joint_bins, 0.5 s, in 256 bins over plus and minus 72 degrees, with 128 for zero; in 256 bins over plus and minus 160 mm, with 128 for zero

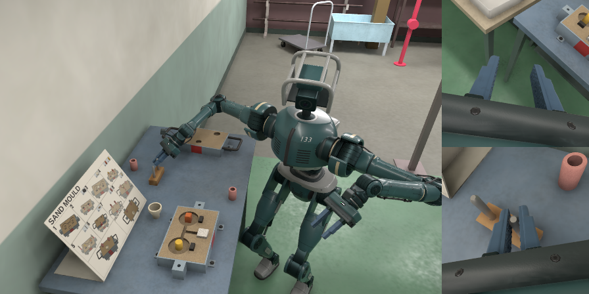R joints 113 107 -119 118 -136 44 49, 442 -534 78, 76 -25 -60, -32 -95 -1, 11. L joints 138 90 -118 126 -93 54 18, 464 314 236, 76 -32 -57, -39 -92 0, 42. Torso joints 333. Base. Camera 1255 572 1067, -63 -54 -56, -65 76 1

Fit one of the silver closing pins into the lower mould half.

129 128 141 132 141 138 118 0 128 128 128 128 128 128 128 98 128 128 128 128
